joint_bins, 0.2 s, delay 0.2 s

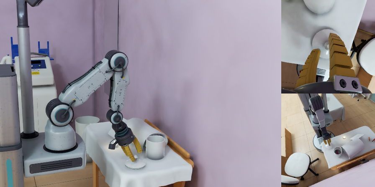R joints -3 45 144 -35 -30, 423 20 826, 44 2 -90, 49 -84 22, 46. Torso joints 499. Camera -176 -1486 1584, 37 89 -26, 93 -38 3

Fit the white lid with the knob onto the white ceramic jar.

128 135 127 118 128 114 128
